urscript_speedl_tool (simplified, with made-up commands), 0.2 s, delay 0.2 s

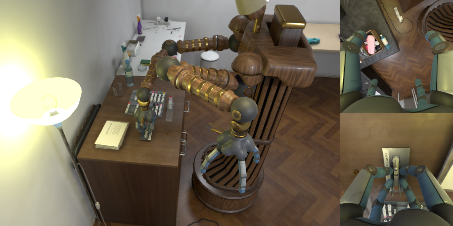R -152 1180 1162, 1 100 0, -63 1 77, 33, tips 0 -27 179, 26 0 178, 0 26 178, -26 0 179. L 234 807 600, 1 100 0, -21 0 98, 195, tips 0 110 179, 110 0 179, 0 -110 179, -110 0 179. Base. Camera 2062, 0 67 74, 100 0 0

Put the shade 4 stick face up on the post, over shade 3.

right: speedl(in_tool([0.000, 0.000, -0.069, 0.00, 0.00, 0.00]), a=5)
right: rq_move(209)
right: set_thumb([0.000, 0.000, 0.000])
right: set_index([0.000, 0.000, 0.000])
right: set_middle([0.000, 0.000, 0.000])
right: set_ring([0.000, 0.000, 0.000])
left: speedl(in_tool([0.000, 0.000, 0.000, 0.00, 0.00, 0.00]), a=5)
left: rq_move(0)
left: set_thumb([0.000, 0.000, 0.000])
left: set_index([0.000, 0.000, 0.000])
left: set_middle([0.000, 0.000, 0.000])
left: set_ring([0.000, 0.000, 0.000])
set_base([0.000, 0.000, 0.00])
